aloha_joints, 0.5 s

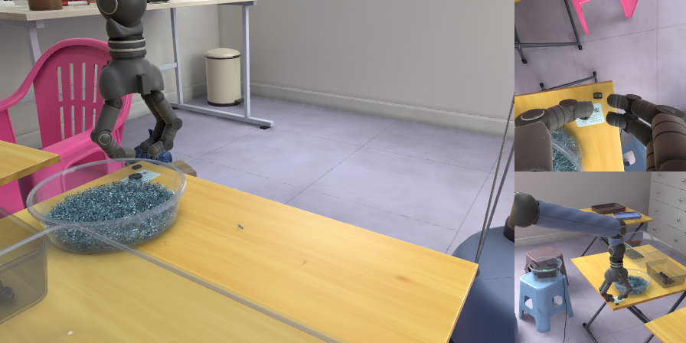R joints 99 72 -118 86 -70 4 -63, 678 -718 576, 1 0 -100, -98 22 -1, 19, tips 0 -21 159, 15 19 160, -15 20 160. Torso joints 462. Camera 1176 -109 877, -75 -53 -40, -57 82 -1
[1.723, 1.263, -2.062, 1.507, -1.219, 0.063, -1.105, 0.12, 0.000, -0.021, 0.159, 0.015, 0.019, 0.160, -0.015, 0.020, 0.160, 0.462]

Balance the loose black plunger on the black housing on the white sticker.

[1.706, 1.253, -2.063, 1.488, -1.203, 0.068, -1.120, 0.05, 0.000, -0.015, 0.156, 0.015, 0.014, 0.158, -0.015, 0.015, 0.158, 0.462]
